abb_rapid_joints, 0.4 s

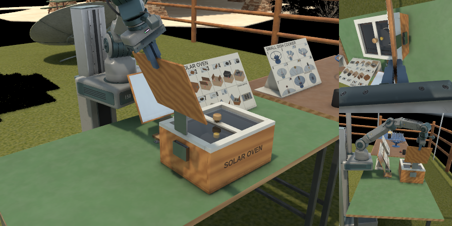R joints 22 47 -39 52 47 104 -39, 577 -308 424, 9 42 -90, -17 -89 -43, 6. Torso joints 598. Base. Camera 1206 -979 656, -61 69 -39, 76 65 -2
MoveAbsJ [22.3,47.2,-38.7,52.2,47.1,104.3,-38.6], vmax, fine, tool0;
g_MoveTo 5.7;
Set_torso [597.8];
Set_base [0.0,0.0,0.0];

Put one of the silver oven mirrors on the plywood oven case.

MoveAbsJ [22.0,47.1,-38.6,54.1,46.9,103.0,-39.8], vmax, fine, tool0;
g_MoveTo 0.2;
